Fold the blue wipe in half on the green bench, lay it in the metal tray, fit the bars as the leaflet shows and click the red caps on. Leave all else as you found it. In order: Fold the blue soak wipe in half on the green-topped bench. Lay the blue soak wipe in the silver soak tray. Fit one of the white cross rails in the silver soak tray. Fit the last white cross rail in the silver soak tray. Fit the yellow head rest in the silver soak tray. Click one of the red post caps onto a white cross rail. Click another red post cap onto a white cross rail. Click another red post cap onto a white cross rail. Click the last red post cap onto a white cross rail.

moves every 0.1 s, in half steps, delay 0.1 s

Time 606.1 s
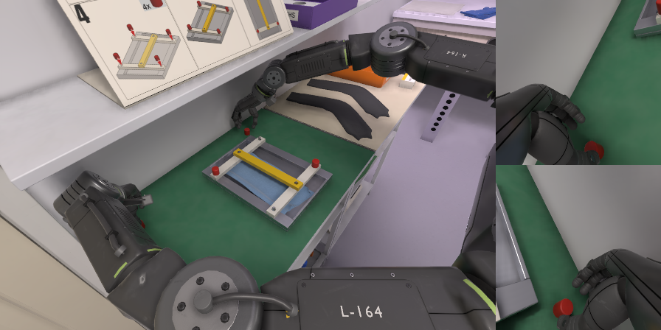C543 R493621426500600500401500516036t513515604i518564605m503563605r489564602l477566592e585556402 L428618336501600500528500404036t513485604i518437606m503436606r489436602l477435591e489567266

hold
hold
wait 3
L504498501
hold
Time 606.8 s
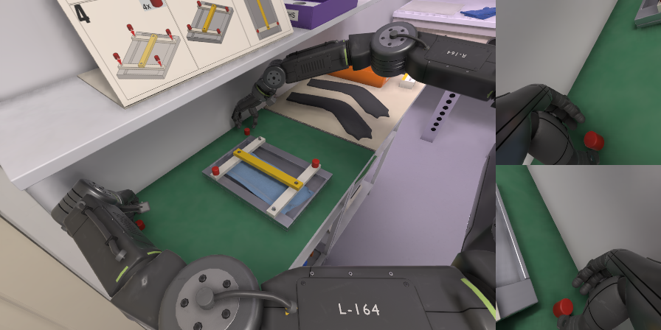C543 R493621426500600500401500516036t513515604i518564605m503563605r489564602l477566592e585556402 L426621335500600500528500404036t513485604i518437606m503436606r489436602l477435591e490568267

hold
R506504499t500505500i500496500m500495500r500495500l500496500
R506510501
R506520501i500495500m500495500r500495500l500496500
R504526501t500504500i500496500m500495500r500495500l500495500
R504524499i500496500m500495500r500495500
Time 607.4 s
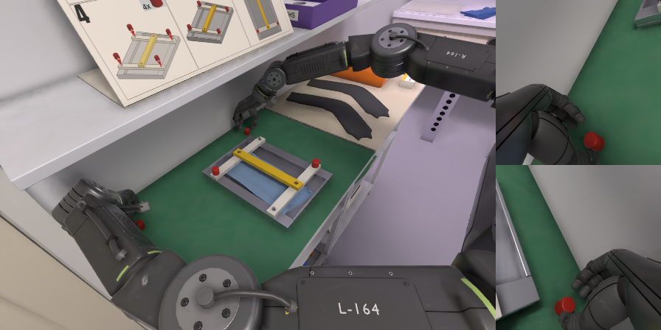C543 R493622426500600500401500516027t513519604i518560605m503558605r489559602l477562592e585557402 L426621335500600500528500404036t513485604i518437606m503436606r489436602l477435591e490568267

R504518497t499503500i500496500m500495500r500495500l500495500
Rt499504500i500496500m500495500r500495500l500495500
Rt500504500i500496500m500495500r500495500l500494500
Rt500504500i500496500m500495500r500495500l500494500
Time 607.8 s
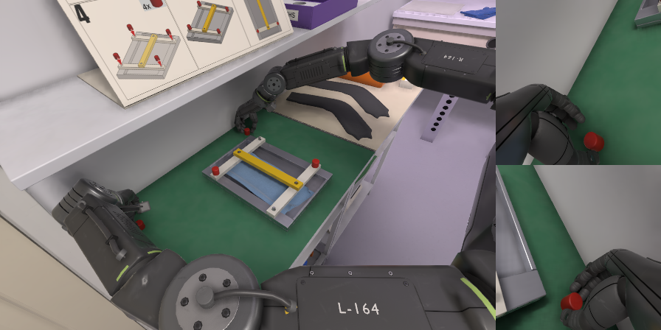C543 R493626426500600500401500516018t512523604i518555605m503553605r489553602l477556592e584560401 L426621335500600500528500404036t513485604i518437606m503436606r489436602l477435591e490568267

R504498499t500499500i500496500m501500500r500495500l500494500
Ri500495500r500495500l500494500e498514498 Le501504508
R504496497t500506498i500498499m501497498r500497500
R509486491t501514496i500497498m500495498l501498500
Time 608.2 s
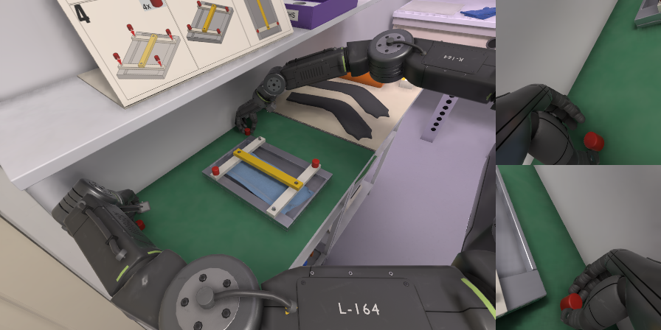C543 R493626426500600500401500516016t512522605i518551606m504551606r489547602l476549592e584560402 L426621335500600500528500404036t513485604i518437606m503436606r489436602l477435591e490568267

R515472477t501512497i500499499m500496499
R524452460i500497499m500496499 L504496499500500502500
R534442442t501510497i500495498m500494498e538430523
R543444425t501511497i499493498e544428522 Le501494506
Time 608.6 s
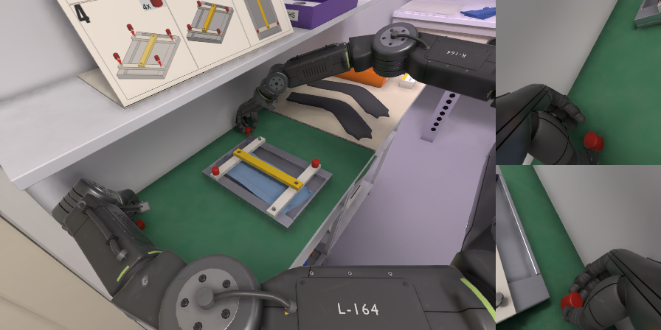C543 R494622423500600500401500516014t513526604i518553605m503552606r489546602l477547592e587555404 L426621335500600500528500404036t513485604i518437606m503436606r489436602l477435591e490569267

R548454416t501513496i499493498m500493497e544444522
R543468423t501514496i499493498e537462517
R535482438e528484514
R522490460t500514496e513496508
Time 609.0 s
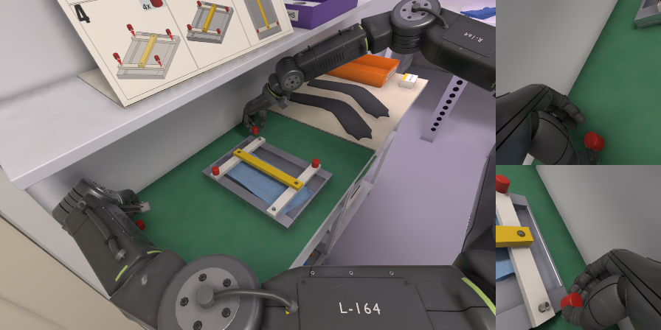C543 R501615411500600501401499516013t513526604i517552605m503551606r489546602l477547592e594544407 L426620335500600500528500404036t513485604i518437606m503436606r489436602l477435591e490568267

Rm501493497e505506505
hold
Rt499509498i500495499m501494498
hold
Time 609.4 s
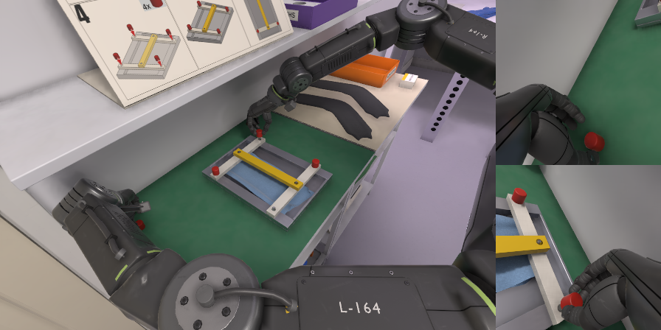C543 R503613406500600500401500516013t513526604i517552605m503551606r489546602l477547592e597543408 L426620335500600500528500404036t513485604i518437606m503436606r489436602l477435591e490568267

hold
R502500500t500514496i500493498m500493497
R502502500t501515495
R502506500t501517495i500492498m500491497r500498500l500499500
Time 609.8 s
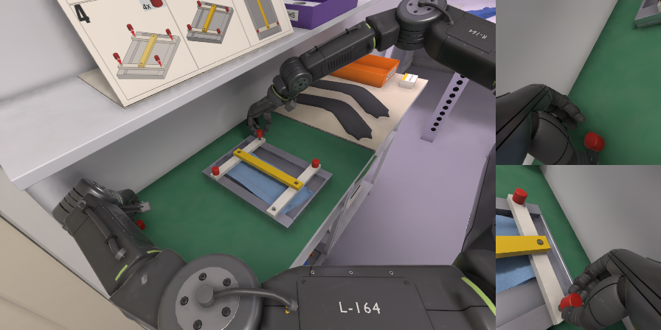C543 R503614406500600500401500516013t513525605i518551605m503551606r489546602l477547592e597543408 L426620335500600500528500404036t513485604i518437606m503436606r489436602l477435591e490568267

R502510500
R502512500
R502514500i499491497m501491496
R502514500
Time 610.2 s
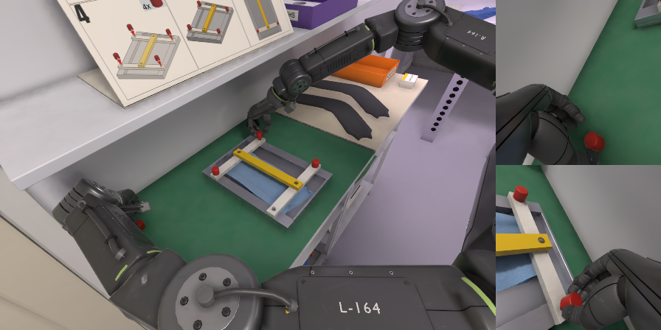C543 R503615406500600500401500516012t513526605i518552606m503551607r489544602l477546592e596544408 L426620335500600500528500404036t513485604i518437606m503436606r489436602l477435591e490568267

R504514499
R504514499
R504516499t500517494
R504518501t501519493i499490496m501490495
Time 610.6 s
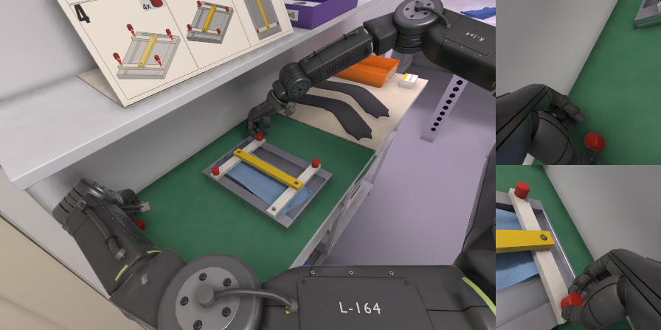C543 R503617406500600500401500516012t513526605i518551606m503550606r489544602l477546592e596545408 L426620335500600500528500404036t513485604i518437606m503436606r489436602l477435591e490568267

R504522501t501522492i499489496
R502522502
R504524499t500522491
R502500502500500500500
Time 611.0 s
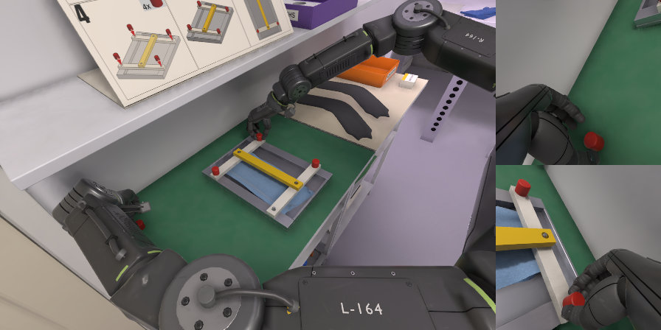C543 R503618406499600500401499516011t513526605i517550605m504550605r489544602l477546592e596546408 L427620335500600500528500404036t513485604i518437606m503436606r489436602l477435591e490568267

Rt502523491m500492498
hold
R504500499
hold
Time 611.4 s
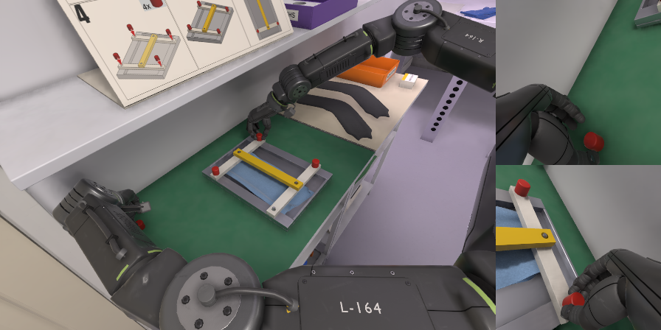C543 R503618406499600500401499516011t514526605i517550605m503549605r489544602l477546592e596546409 L426621335500600500528500404036t513485604i518437606m503436606r489436602l477435591e490568267

hold
R504500499500500498500
R504498499
hold
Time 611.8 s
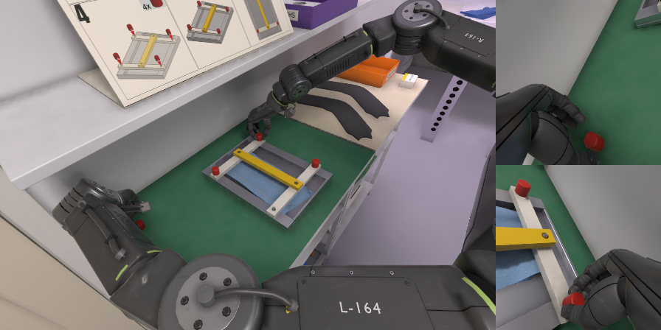C543 R503618406500600500401500516011t514526604i517550605m503550606r489544602l477546592e596546409 L426620335500600500528500404036t513485604i518437606m503436606r489436602l477435591e490568267

Rt500519493i500491497
Rt499516495i500493498m501493497
hold
R504498499
Ri499492497
Rt500508498i500496499m500496499 L504500499t500495500i500506499m500506499r500504500l500506500
Rt500500499i500499500m500499500 L504504499
Rt500499500i500501500m500501500r500501500l500501500 L504514499t500495500i500506500m500506500r500504500l500506500
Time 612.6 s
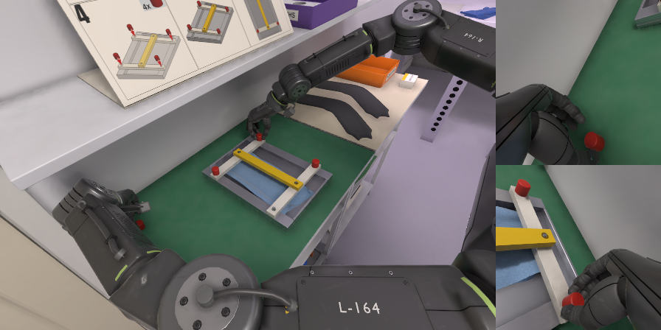C543 R503618406500600500401500516012t514526605i518551605m504550606r489544602l477546592e596546409 L426621335500600500528500404031t513483604i518440605m503439605r489438602l477437591e490568267

Rt500499500i500502500m500502500r500502500l500502500 L504522501t500496500i500504500m500505500r500504500l500505500
R504494499t500498500i500502500m500502500r500503500l500503500 L504526501t500496500i500504500m500504500r500504500l500505500
R504486499t500498500i500503500m500503500r500504500l500504500 L504522499t500496500i500505500m500505500r500504500l500505500
R508472501t499493500i500508500m500509499r500511500l500511500 L504514499t500496500i500504500m500505500r500504500l500504500
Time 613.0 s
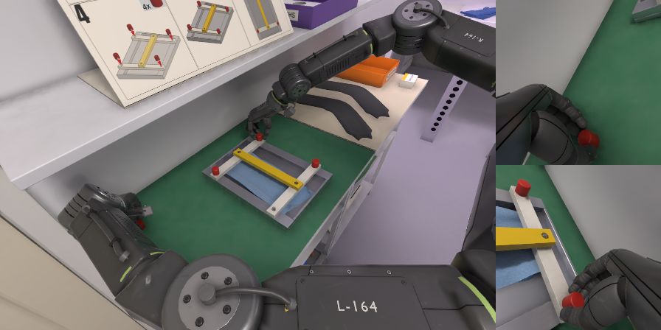C543 R503618406500600500401500516017t514523605i518553606m503553606r489546602l477548592e596546409 L426624335500600500528500404020t513478604i518445605m503445605r489443602l477444591e490569268

R517458503t499491500i500511500m500511499r500515500l500513500 Lt500496500i500504500m500505500r500504500l500504500
R540454508t499493500i500508500l500513500 Lt500501500i500501500m500505500r500504500l500504500
R571462515m500504500r500509500l500509500e566468524 Lt500498500i500501500m500501500r500506500l500505500
R597474524r500505500e588472531 Lt501492498i500504499m501501499r500507500
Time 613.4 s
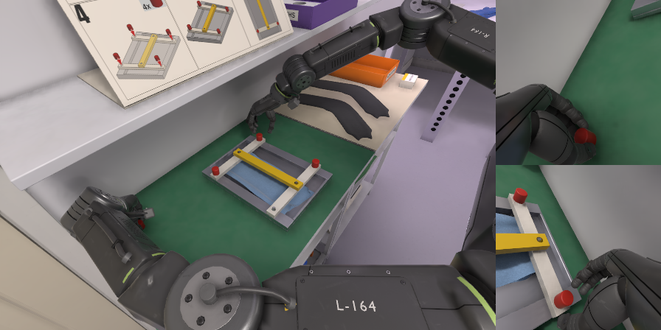C543 R507611407500600500401500516035t513515605i518563606m503564605r489560602l477562592e599543410 L426626335500600500528500404015t513477605i518448606m503450606r489448602l477449591e490570268

R613486527e605490536 Lt501485496i500507498m501502498
R605492524e601510535 L510492498t501487496
R582498518 L520482501500504500500t501487496i499508497m500505498
R550500510 L539470502500510500500r500501500l500501500
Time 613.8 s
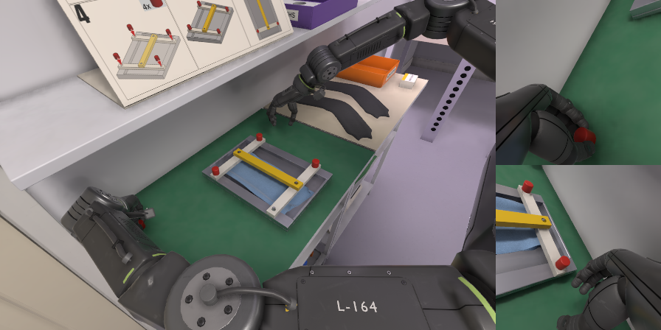C543 R523609411499600500401499516036t513515605i518564606m503564606r489564602l477566592e615540415 L427625335500600500528500404013t513474604i518448605m504448605r489454602l477452591e490570268

R527500504 L561458501500516500500m500506498
L587456501500524500500
L611464501502532500500t501486496i500509497
L628474503502538500500
